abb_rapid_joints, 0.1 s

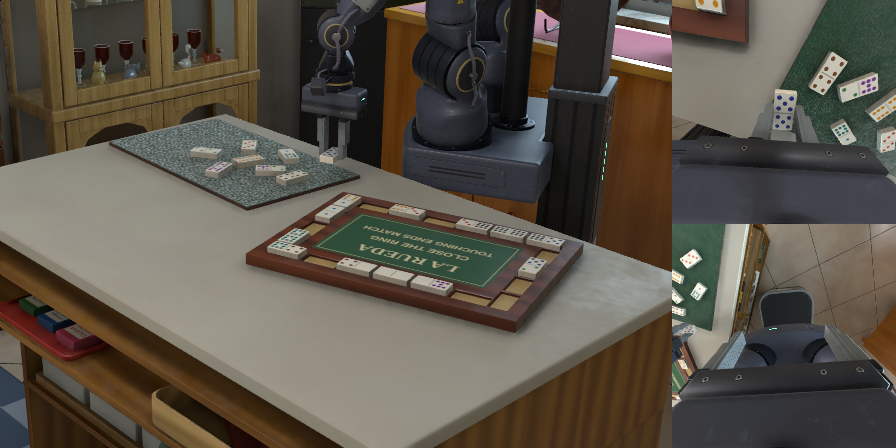R joints -52 16 -2 90 -12 89 52, 309 3 316, 0 0 -100, 0 -100 0, 110. L joints 57 -4 18 136 -24 37 65, 228 366 65, 0 -1 -100, 100 -7 0, 27. Torso joints 482. Base. Camera -447 2178 713, 32 -87 -38, -93 -35 3
T_ROB_R: MoveAbsJ [-52.2,16.0,-2.0,90.5,-12.0,89.4,52.1], vmax, fine, tool0;
T_ROB_R: g_MoveTo 110.0;
T_ROB_L: MoveAbsJ [56.8,-3.6,18.3,135.6,-23.5,37.3,64.8], vmax, fine, tool0;
T_ROB_L: g_MoveTo 26.7;
Set_torso [482.2];
Set_base [0.0,0.0,0.0];

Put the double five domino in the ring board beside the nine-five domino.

T_ROB_L: MoveAbsJ [62.3,-8.7,6.4,137.6,-17.6,35.9,42.6], vmax, fine, tool0;
T_ROB_L: g_MoveTo 14.7;
